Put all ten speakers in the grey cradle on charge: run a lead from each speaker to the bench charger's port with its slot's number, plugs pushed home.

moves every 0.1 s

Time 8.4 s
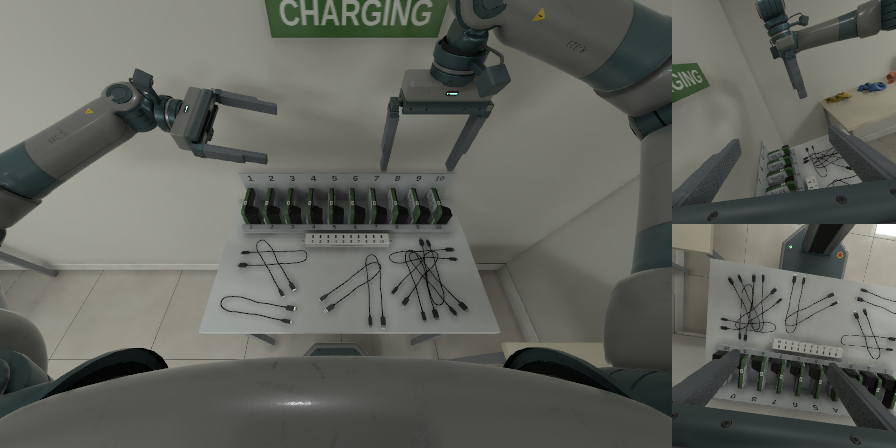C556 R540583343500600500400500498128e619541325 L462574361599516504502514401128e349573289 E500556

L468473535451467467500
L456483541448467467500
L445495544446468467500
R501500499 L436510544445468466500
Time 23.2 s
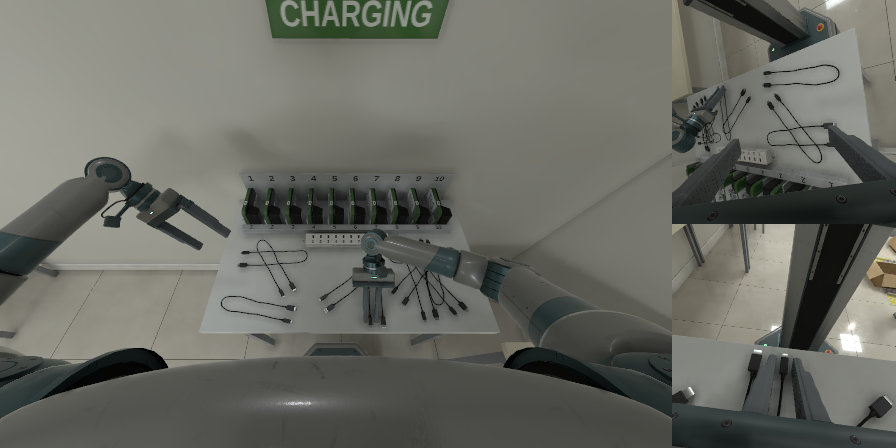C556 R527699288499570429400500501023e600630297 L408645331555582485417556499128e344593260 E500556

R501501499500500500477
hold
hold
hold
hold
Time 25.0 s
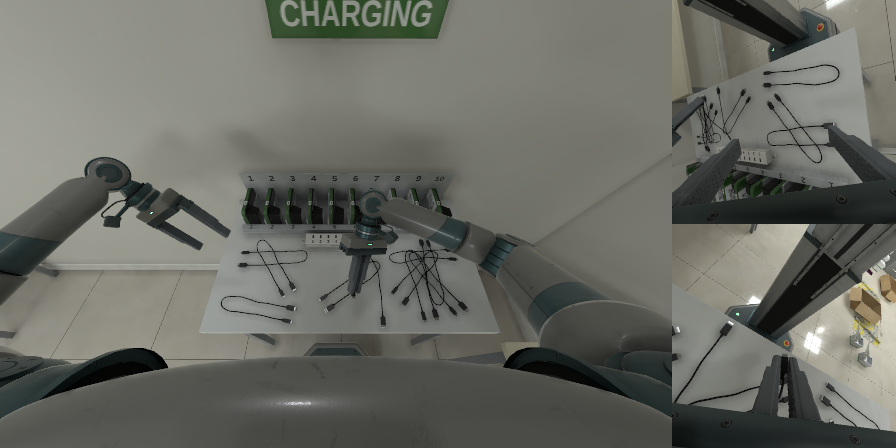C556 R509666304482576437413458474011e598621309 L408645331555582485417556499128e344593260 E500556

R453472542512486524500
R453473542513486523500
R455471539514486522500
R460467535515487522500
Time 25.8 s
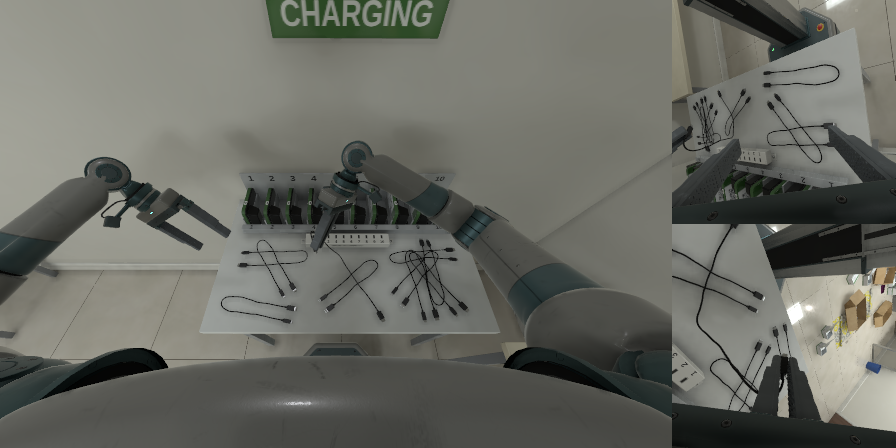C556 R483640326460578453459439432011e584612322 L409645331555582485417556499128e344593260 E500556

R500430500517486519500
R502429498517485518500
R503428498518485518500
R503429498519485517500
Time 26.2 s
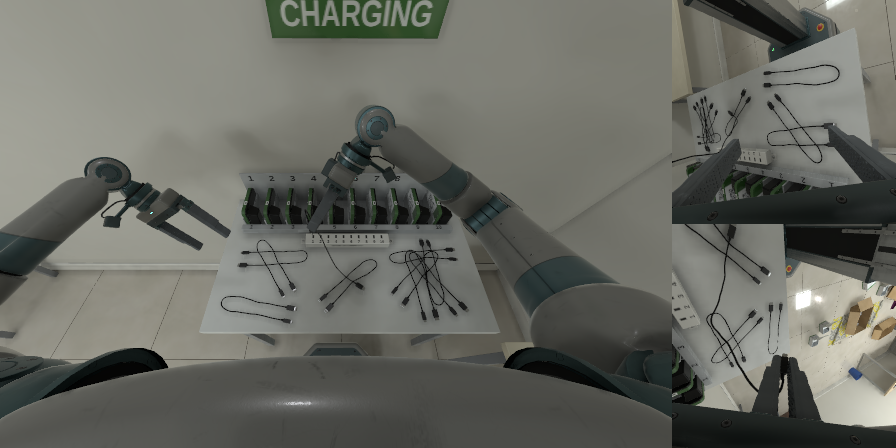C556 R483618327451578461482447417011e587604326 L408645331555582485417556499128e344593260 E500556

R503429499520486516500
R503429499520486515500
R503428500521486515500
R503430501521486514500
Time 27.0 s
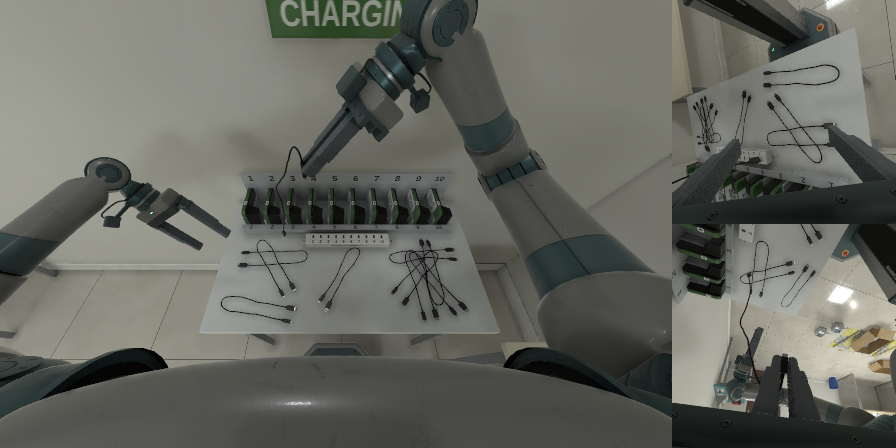C556 R484571328434572479524494403011e588582336 L408645331555582485417556499128e344593260 E500556

R501483499505497503500
R502493499
hold
hold
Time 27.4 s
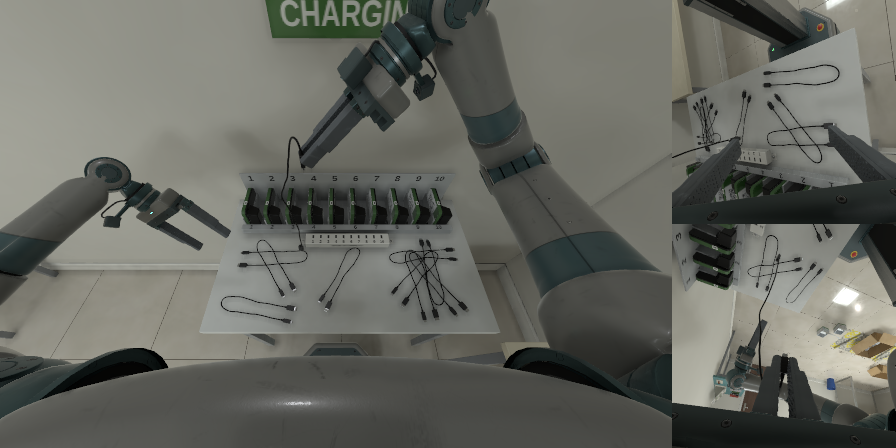C556 R484567328433572481527499404011e588580337 L408645331555582485417556499128e344593260 E500556

hold
hold
hold
hold
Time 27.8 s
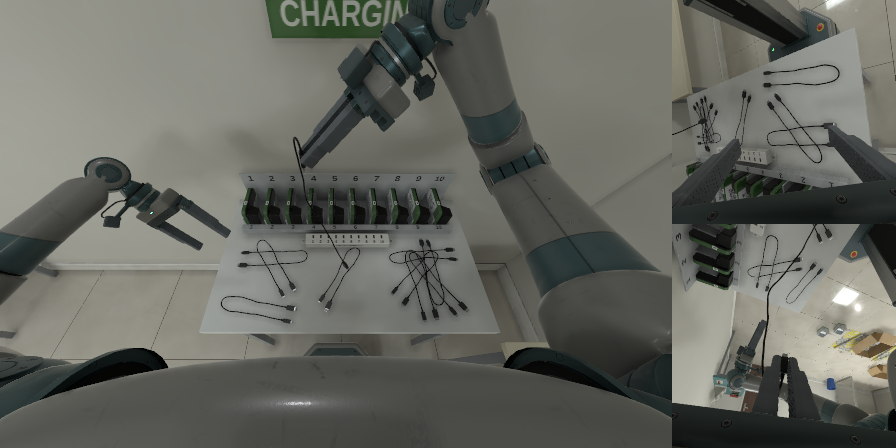C556 R484567328433572481527499404011e588580336 L408645331555582485417556499128e344593260 E500556

hold
hold
hold
hold
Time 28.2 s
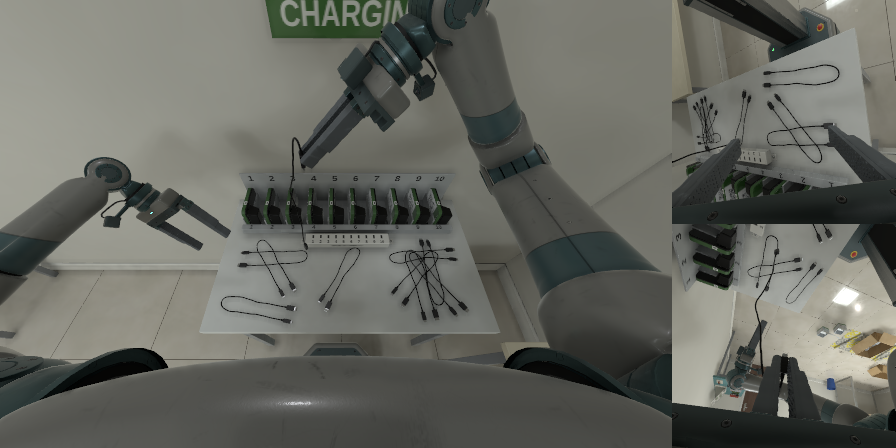C556 R484567328433572481527499404011e588580336 L408645331555582485417556499128e344593260 E500556

hold
hold
hold
hold
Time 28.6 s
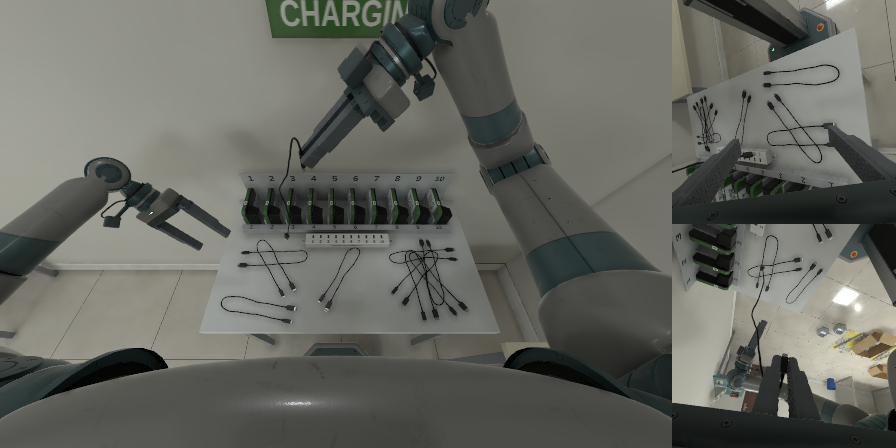C556 R484567328433572481527499404011e588580336 L408645331555582485417556499128e344593260 E500556

hold
hold
hold
hold
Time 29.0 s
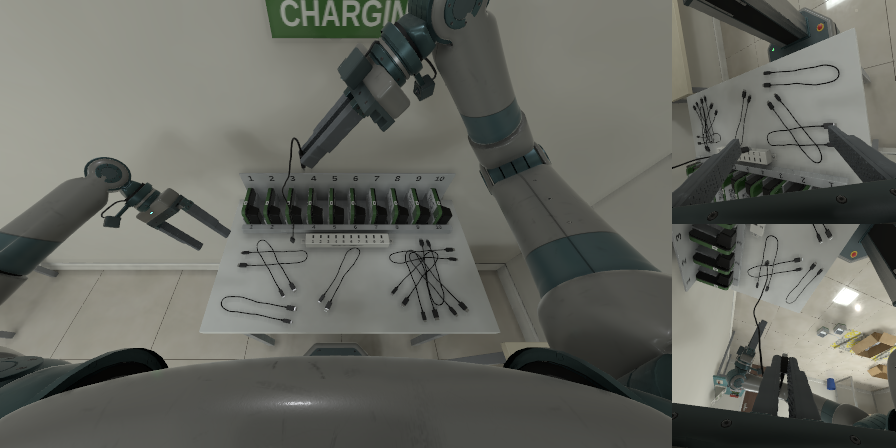C556 R484567328433572481527499404011e588580336 L408645331555582485417556499128e344593260 E500556

hold
hold
hold
hold
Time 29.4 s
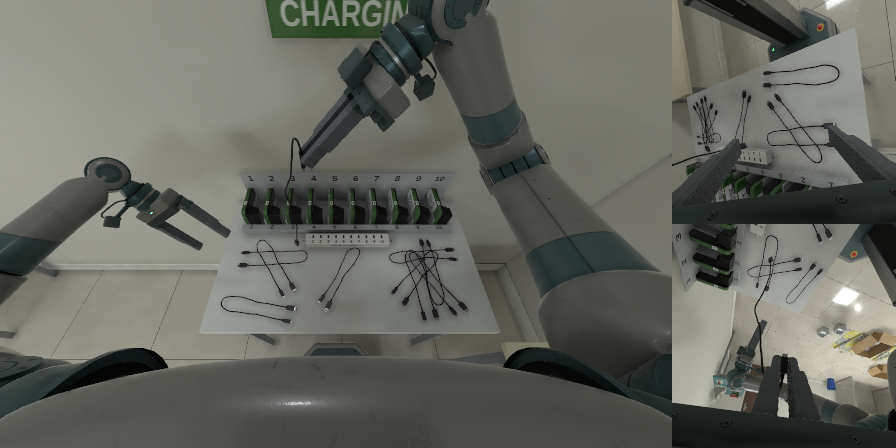C556 R484567328433572481527499404011e588580336 L408645331555582485417556499128e344593260 E500556

hold
hold
hold
hold
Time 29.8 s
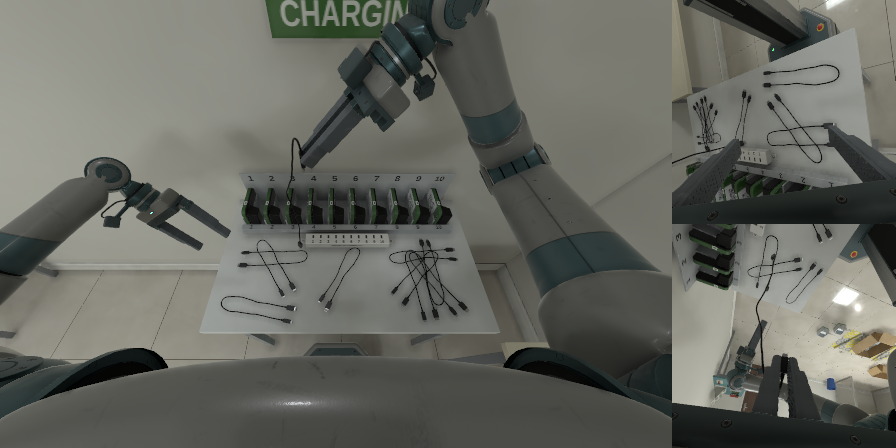C556 R484567328433572481527499404011e588580336 L408645331555582485417556499128e344593260 E500556

hold
hold
hold
hold
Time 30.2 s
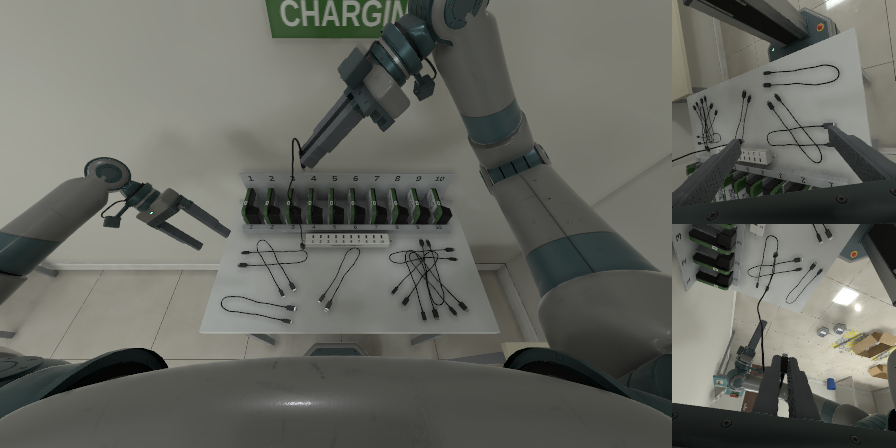C556 R484567328433572481527499404011e588580336 L408645331555582485417556499128e344593260 E500556

hold
R501503498
R501508498
R502517497
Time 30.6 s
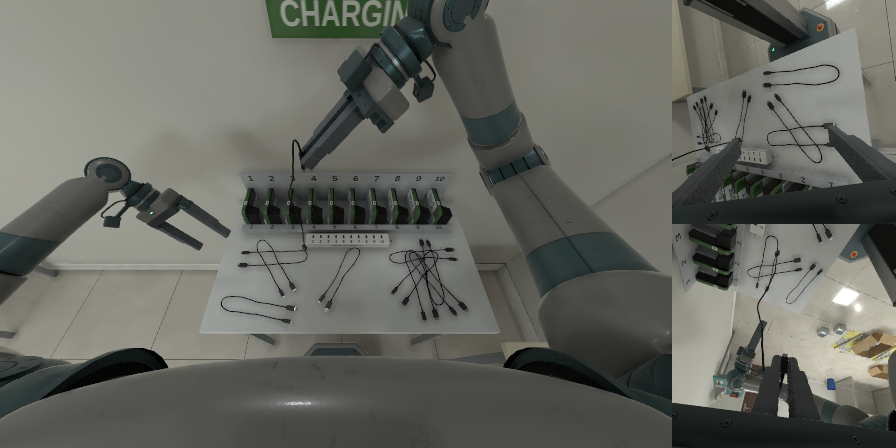C556 R484568328433572481527499404011e588581336 L408645331555582485417556499128e344593260 E500556

R503525497
R503534496e506531487
R503540497
R502543498
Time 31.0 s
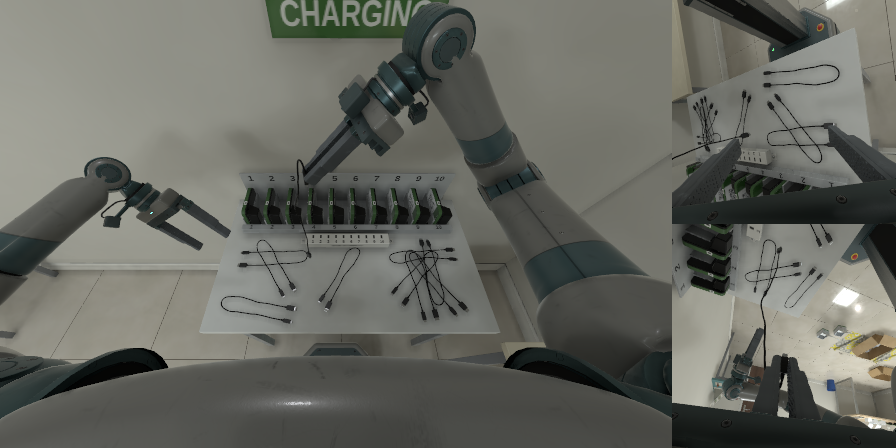C556 R484579327433571481527499404011e590590332 L408645331555582485417556499128e344593260 E500556

R501544501
R499545507501502500500
R497546515
R494547526501504500500
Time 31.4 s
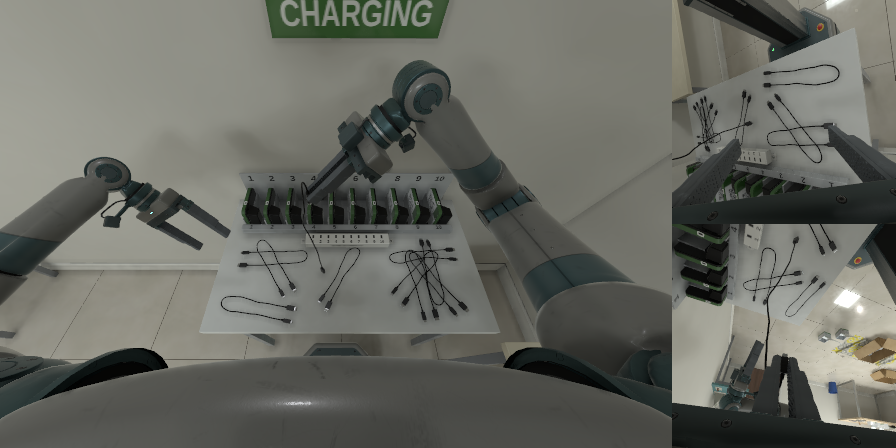C556 R484594330432571482526500403011e593601326 L408645331555582485417556499128e344593260 E500556

R494547535500505500500
R495548542500506500500
R497547545501506500500
R500547546501506500500
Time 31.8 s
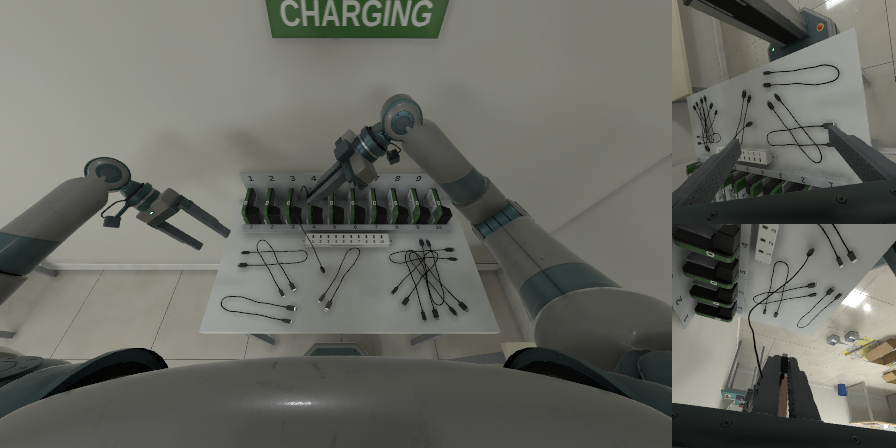C556 R481611343432571485521499402011e592608321 L408645331555582485417556499128e344593260 E500556

R503546547502506500500
R506545548501506500500
R508545548501506500500
R510545548501506500500
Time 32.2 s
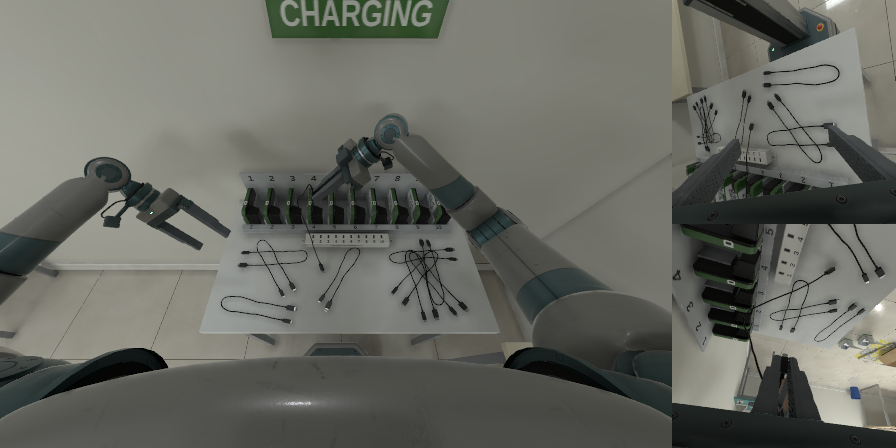C556 R482628360431571489515499401011e591612319 L408645331555582485417556499128e344593260 E500556

R512545547501506500500
R515545547501506500500
R517544546501506500500
R519544545501506500500
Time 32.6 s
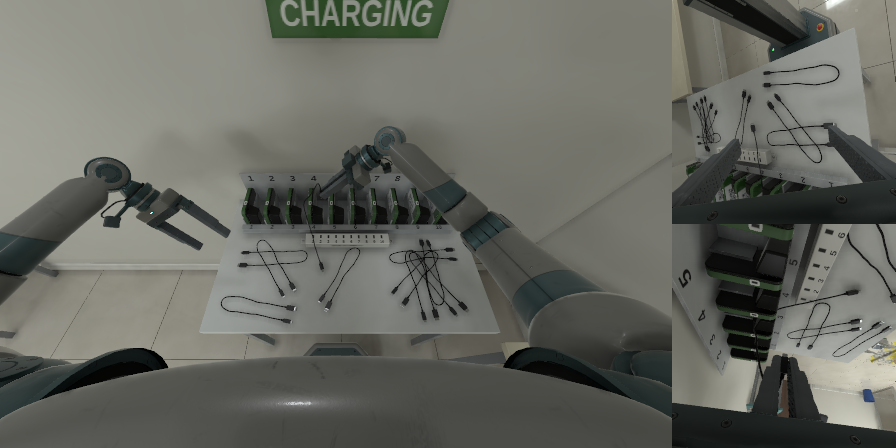C556 R486644376430571493509499400011e588615318 L408645331555582485417556499128e344593260 E500556

R520543542501506500500
R519542536501506500500
R516539529
R511533519501503499500
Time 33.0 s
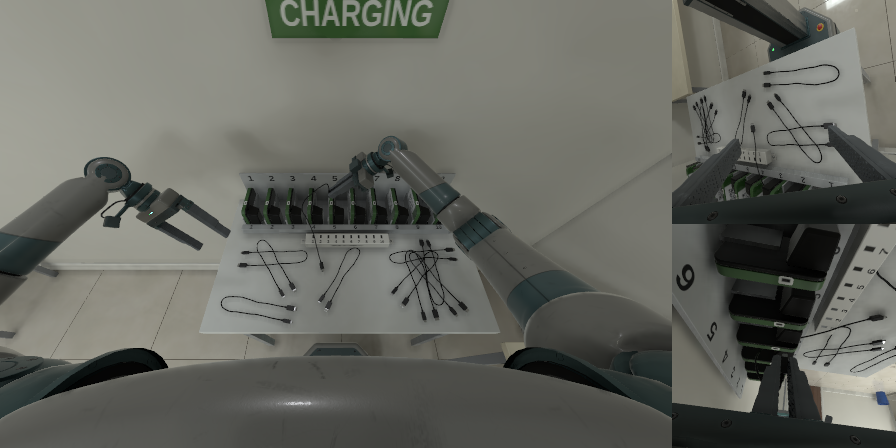C556 R492659390430571497503499400011e584616318 L408645331555582485417556499128e344593260 E500556

R506526511501502499500
R503518504
R501512501501501500500
hold
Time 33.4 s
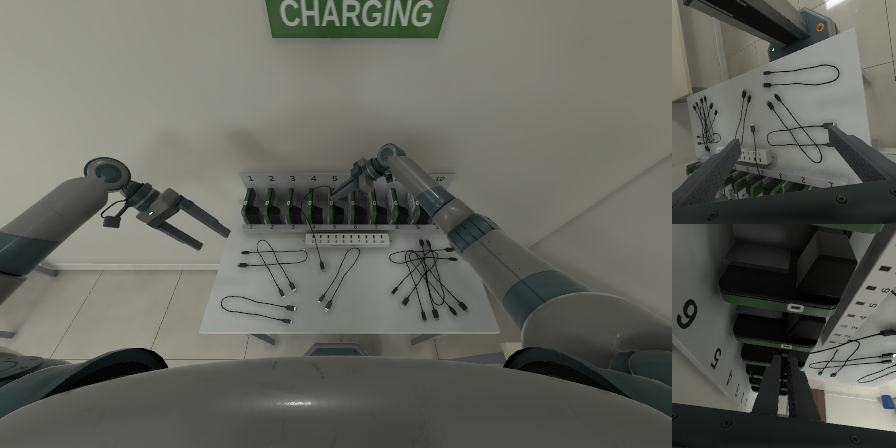C556 R494667393430572499501500400011e582617318 L408645331555582485417556499128e344593260 E500556

R501502499
hold
hold
hold
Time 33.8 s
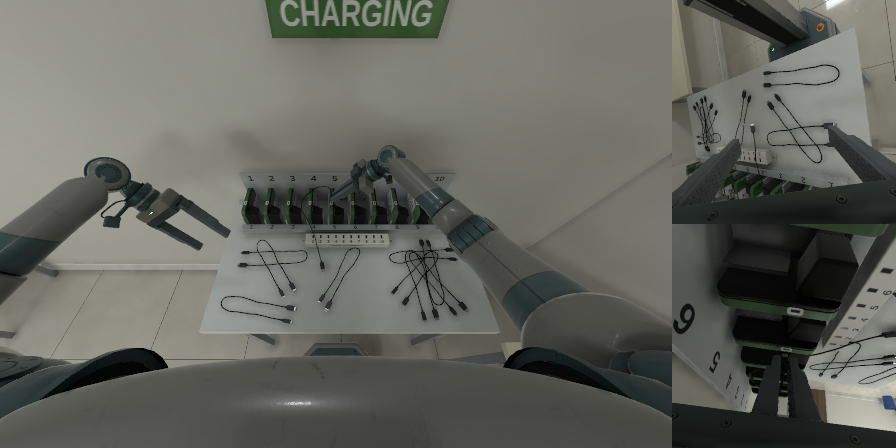C556 R493668393430571500501500400011e581618318 L408645331555582485417556499128e344593260 E500556

hold
hold
R501498499
hold
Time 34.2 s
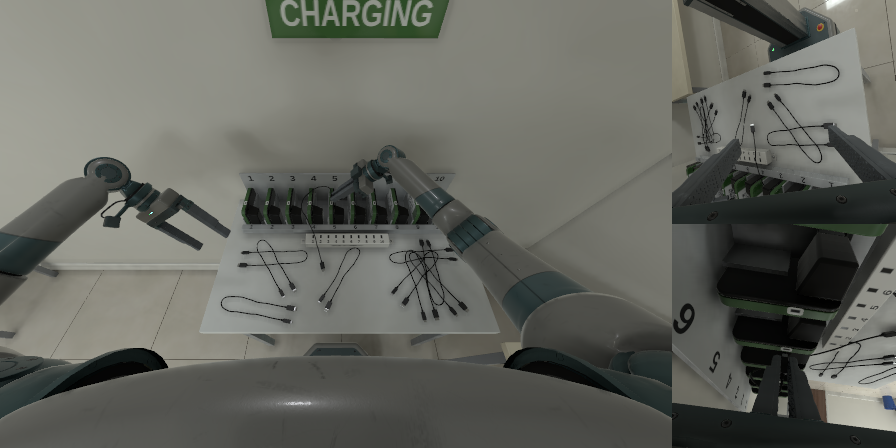C556 R493668393430571500501500400011e581618318 L408645331555582485417556499128e344593260 E500556

hold
hold
hold
R501499498
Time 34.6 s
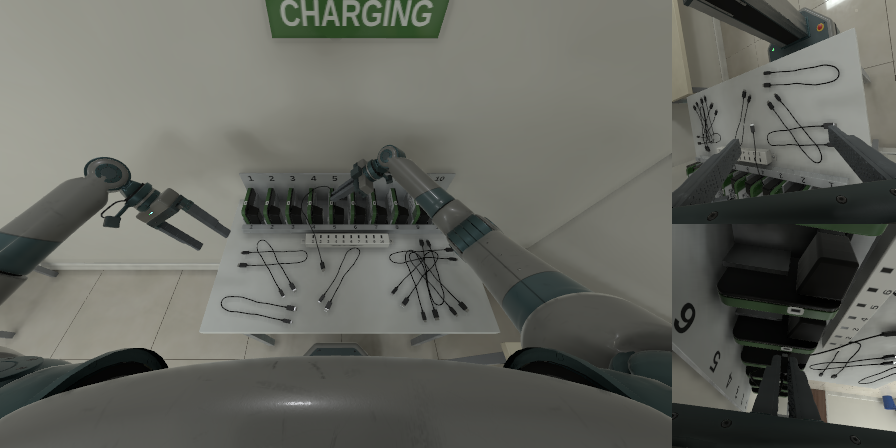C556 R493668393430571500501500400011e581618318 L408645331555582485417556499128e344593260 E500556

R501501498
R501504497
R501505497
R501505498
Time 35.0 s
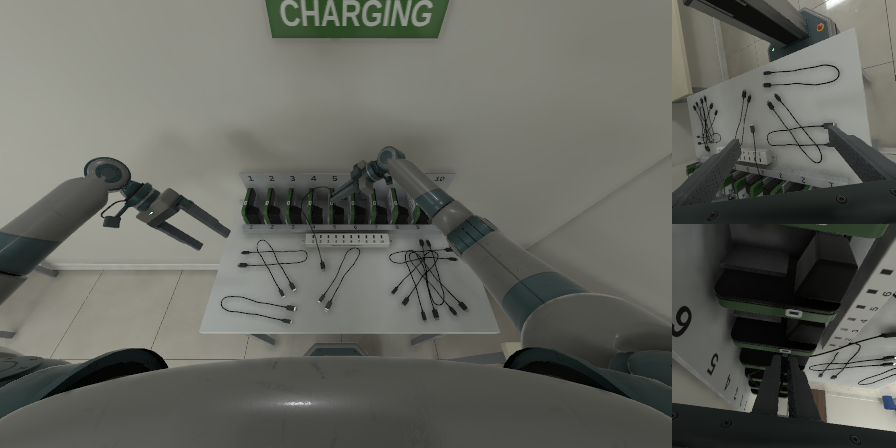C556 R494669392430571500501500400011e581618317 L408645331555582485417556499128e344593260 E500556

R501504499
R501504499
R501505499
R501506498
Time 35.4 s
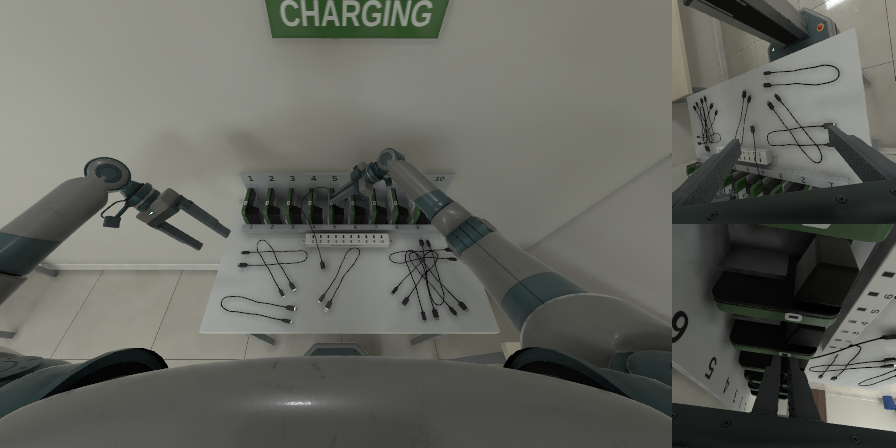C556 R493670392430571500501501400011e581619317 L408645331555582485417556499128e344593260 E500556

R501508498
R501509498
R501509498
hold
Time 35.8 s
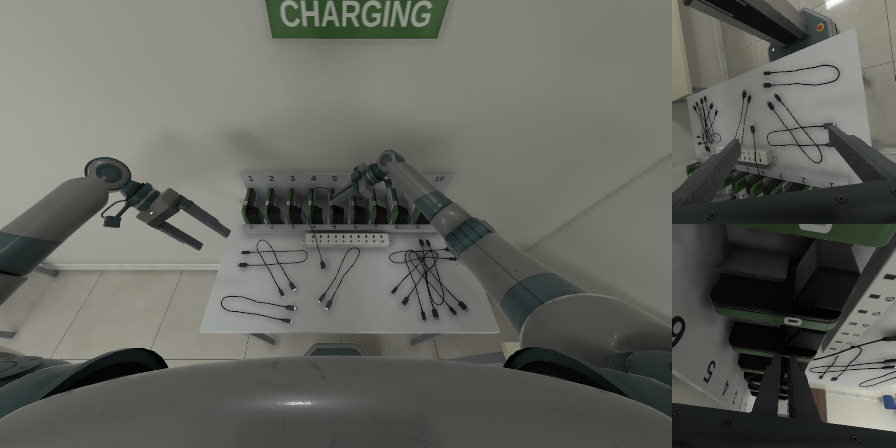C556 R493672393429571500501501400011e580619317 L408645331555582485417556499128e344593260 E500556

hold
hold
hold
hold
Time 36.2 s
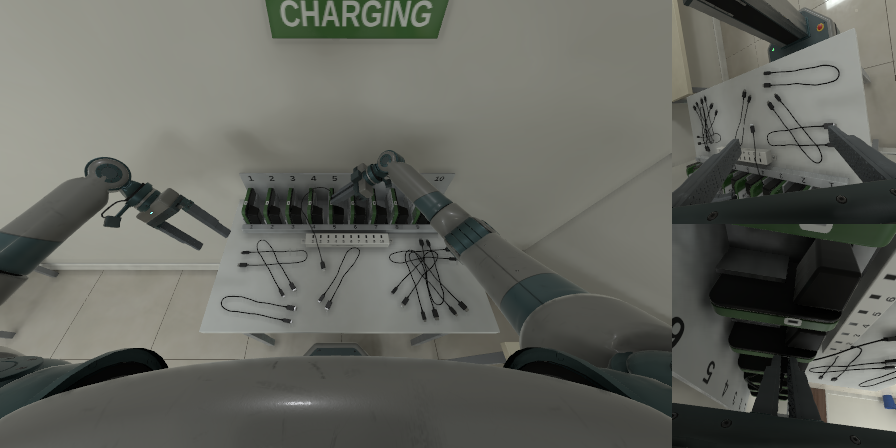C556 R493672393429571500501501400011e580619317 L408645331555582485417556499128e344593260 E500556

hold
hold
hold
hold
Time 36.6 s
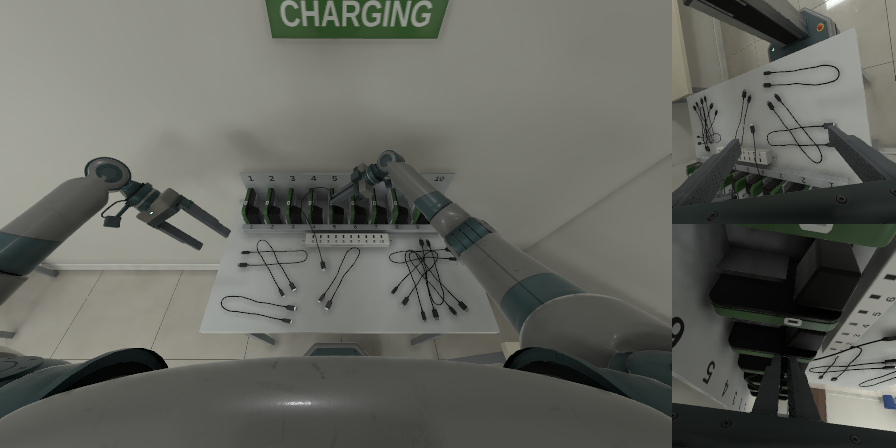C556 R493672393429571500501501400011e580619317 L408645331555582485417556499128e344593260 E500556

hold
hold
hold
hold
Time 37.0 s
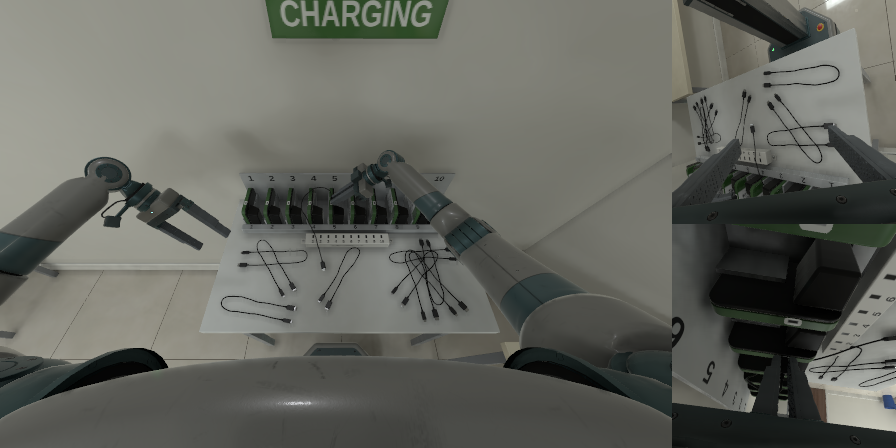C556 R493672393429571500501501400011e580619317 L408645331555582485417556499128e344593260 E500556

hold
hold
hold
hold
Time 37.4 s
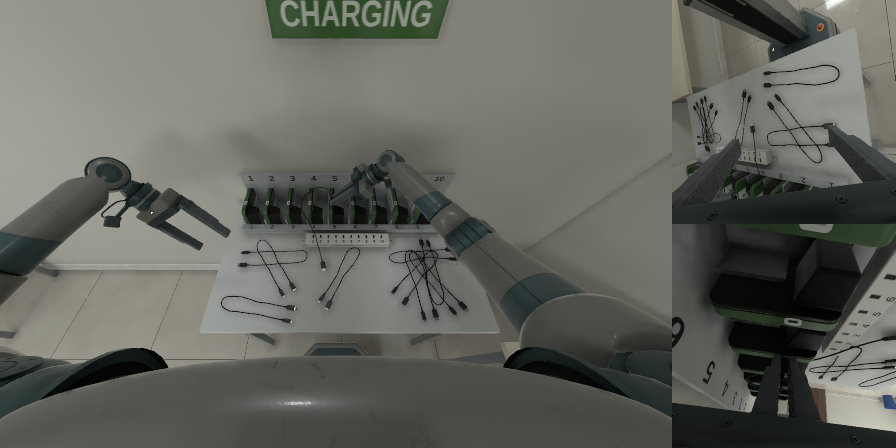C556 R493672393429571500501501400011e580619317 L408645331555582485417556499128e344593260 E500556

hold
hold
hold
R501502498500500500500
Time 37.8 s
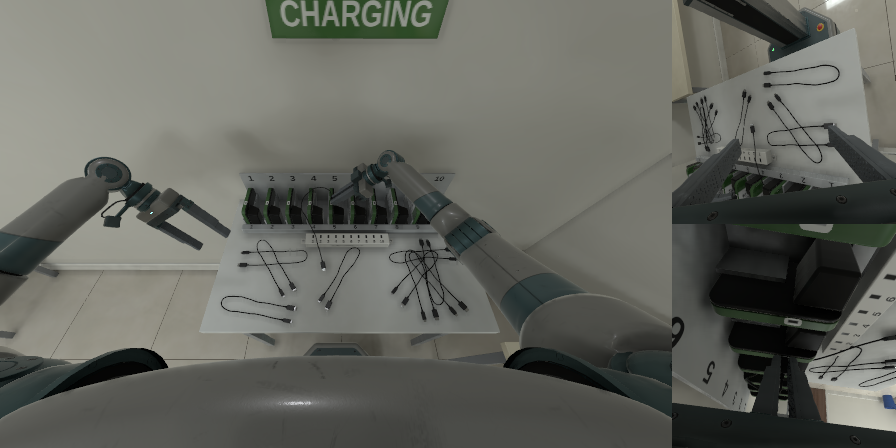C556 R493672393429571500501501400011e580619317 L408645331555582485417556499128e344593260 E500556

R502499498500500500513
hold
R501497499
hold
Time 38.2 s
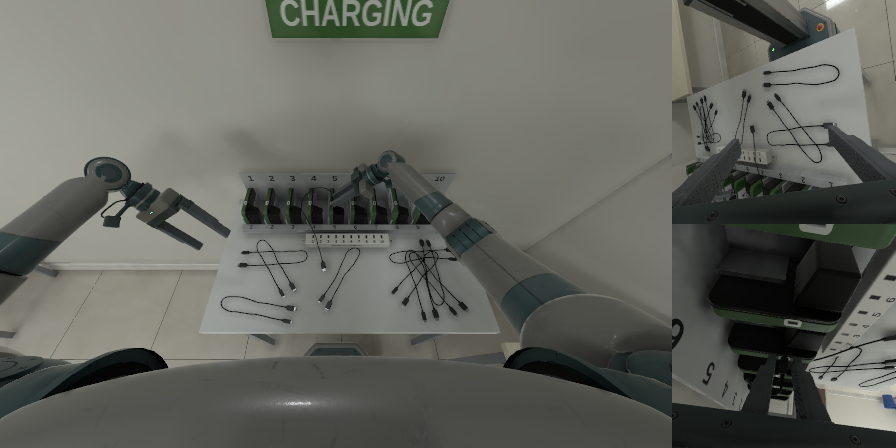C556 R494672392429571500501501400024e581619316 L408645331555582485417556499128e344593260 E500556

hold
R504496498
R508492499
R516484499
